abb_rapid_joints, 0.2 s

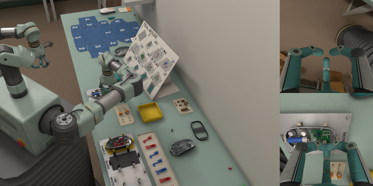R joints 87 10 -99 83 -121 96 -70, 520 2 28, 0 1 -100, 41 -91 -1, 0, tips 0 -5 132, 6 4 132, -5 4 132. L joints 113 75 -110 123 -119 108 -62, 372 383 133, 0 0 -100, 28 -96 0, 18, tips 0 17 133, 14 -9 133, -15 -9 132. Torso joints 310. Base. Camera -339 -817 1175, 59 41 -70, 59 -81 1
T_ROB_R: MoveAbsJ [87.4,10.5,-98.8,82.7,-120.5,95.7,-70.3], vmax, fine, tool0;
T_ROB_R: g_MoveTo 0.0;
T_ROB_R: Set_thumb [0.0,-4.5,131.8];
T_ROB_R: Set_index [5.6,3.8,132.2];
T_ROB_R: Set_middle [-4.8,4.0,131.9];
T_ROB_L: MoveAbsJ [113.1,75.4,-109.6,123.2,-118.6,108.0,-61.5], vmax, fine, tool0;
T_ROB_L: g_MoveTo 17.9;
T_ROB_L: Set_thumb [0.0,17.1,132.5];
T_ROB_L: Set_index [14.5,-8.5,132.9];
T_ROB_L: Set_middle [-14.8,-8.5,132.4];
Set_torso [310.2];
Set_base [0.0,0.0,0.0];

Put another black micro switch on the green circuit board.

T_ROB_R: MoveAbsJ [88.7,10.8,-98.5,83.3,-119.8,96.6,-70.6], vmax, fine, tool0;
T_ROB_R: Set_thumb [0.0,-6.0,126.3];
T_ROB_R: Set_index [0.6,1.3,122.7];
T_ROB_R: Set_middle [-0.8,1.5,122.4];
T_ROB_L: g_MoveTo 18.4;
T_ROB_L: Set_thumb [0.0,16.9,132.7];
T_ROB_L: Set_index [15.1,-8.7,132.8];
T_ROB_L: Set_middle [-15.0,-8.6,132.6];
Set_base [-0.1,-0.1,0.0];
